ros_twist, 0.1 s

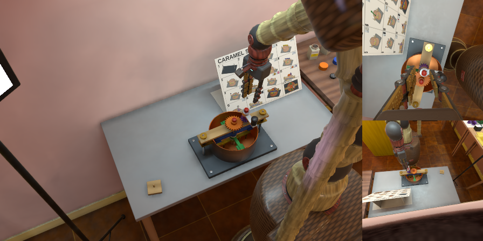R 425 -105 1093, 1 1 -100, -100 -4 -1, 34. Camera -149 565 2067, 52 -31 -79, -59 -81 -7

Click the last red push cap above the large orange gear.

twist: {linear: {x: -0.009, y: -0.095, z: 0.032}, angular: {x: -0.03, y: 0.04, z: 0.01}}
gripper: {position: 0.070}
